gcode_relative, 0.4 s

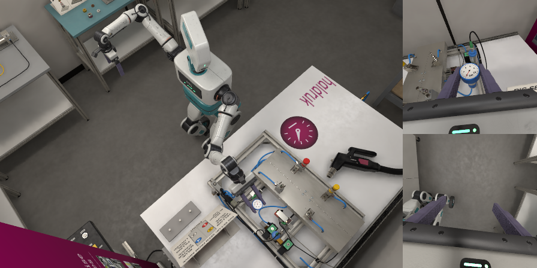R 379 -441 263, 0 0 -100, 0 -100 0, 128. L 371 754 290, 2 81 -58, 100 -5 -3, 49. Base. Camera 723 865 1740, -26 -36 -90, -74 67 -6

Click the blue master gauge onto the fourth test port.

T2 G91 G1 X-69.3 Y83.6 Z17.5 A0.9 B-0.5 C1.2 S39.0
